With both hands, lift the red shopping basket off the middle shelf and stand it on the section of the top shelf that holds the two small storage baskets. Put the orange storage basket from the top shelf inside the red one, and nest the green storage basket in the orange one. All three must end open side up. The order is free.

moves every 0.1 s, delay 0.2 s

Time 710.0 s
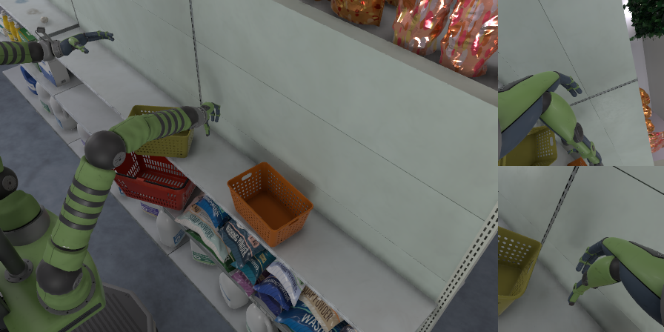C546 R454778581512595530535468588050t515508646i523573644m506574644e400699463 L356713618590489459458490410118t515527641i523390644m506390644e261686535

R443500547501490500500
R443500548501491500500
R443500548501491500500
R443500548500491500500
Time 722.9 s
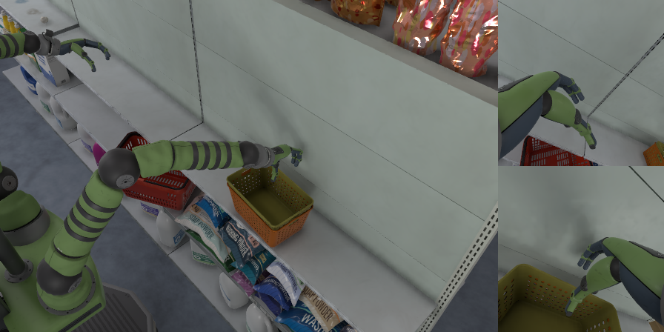C546 R524772513522596519578471555080t515493644i523589644m506588644e415699443 L352734619578556471464502407079t515506644i523412644m506412643e259684528

R443502503509508506500 L497524499517502520500
R444504504509508506500 L497525499517503520500
R444506505509508506500 L497525498517504520500
R444508506508508506500 L497526499518505519500
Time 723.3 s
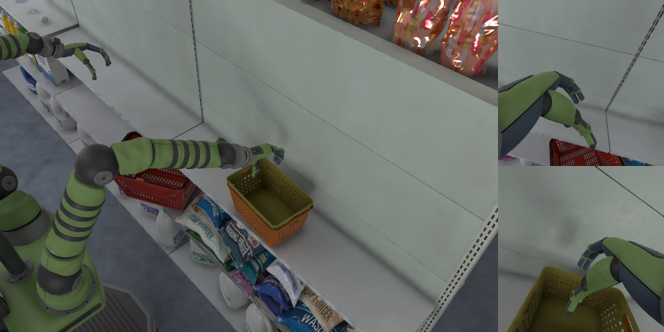C546 R507771514520594527584469545080t515493644i523589644m506588644e404691438 L350743620563575482461511409079t515506644i523412644m506412643e259684526

R444510506509508506500 L497526499518505519500
R445512508509508507500 L497527498518506518500
R446514508509508507500 L497528498518507518500
R447516510509509507500e477493499 L497529498518508517500
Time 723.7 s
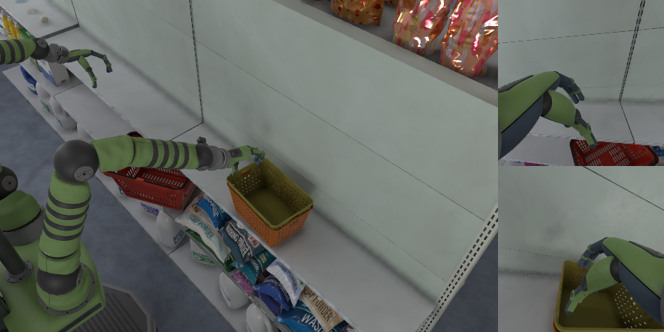C546 R488775518517592535590471533080t515493644i523589644m506588644e391685436 L348753621544590497452520414079t515506644i523412644m506412643e259683526

R447517511509509506500e481494499 L496530498518509517500
R448519512509509506500 L496530498518510517500
R449521513509508506500 L495531498518512516500
R450523514509508506500 L496533498518513515500
